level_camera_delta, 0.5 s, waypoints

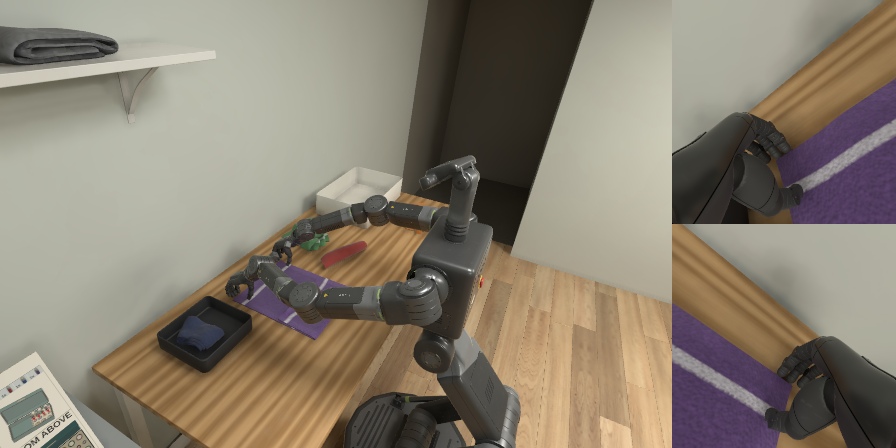R -185 1021 1409, -3 100 2, -87 -3 49, 41, tips 15 19 125, 21 75 126, 4 75 125, -13 75 122, -28 77 109. L -311 1021 1183, -3 100 1, 87 3 -49, 41, tips 15 -19 124, 21 -75 125, 4 -75 125, -13 -76 121, -28 -77 109. Base. Camera 1052, 2 50 86, 100 -5 0

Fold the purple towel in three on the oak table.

R499517501500500500501t500500500i500500500m500500500r500500500l500500500 L499517501500500500501t500500500i500500500m500499500r500500500l500500500 B500500500
